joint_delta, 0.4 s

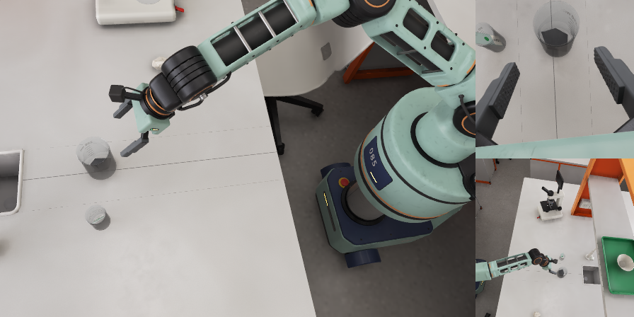R joints -145 -65 -112 68 101 -48 28, 850 -48 170, 61 0 -79, 11 -99 8, 80. Torso joints 16. Camera 754 354 887, -17 -39 -90, -98 17 11

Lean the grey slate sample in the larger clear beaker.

done
